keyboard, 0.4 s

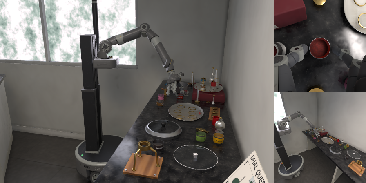R 346 560 1788, 32 86 -41, -65 -12 -75, 63, tips 0 -44 176, 30 122 159, 0 42 178, -30 125 156. Base. Camera 604, 0 29 96, 100 1 0

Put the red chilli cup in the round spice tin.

> a1 f1 x8 thumb 0 5 0 index 0 -1 1 middle 0 -5 0
